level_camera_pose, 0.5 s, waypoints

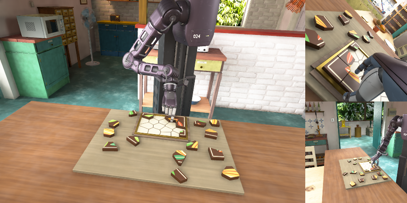R 104 462 712, 1 100 0, -3 0 -100, 30, tips 13 10 104, 12 68 106, 5 37 62, -8 34 55, -18 33 50. Base. Camera 497, 2 48 88, 100 -4 0
R526615428501600500497500400030t500500500i500500500m500500500r500500500l500500500 B500500500

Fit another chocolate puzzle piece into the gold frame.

R529608423500600500509500400034t500497500i500503500
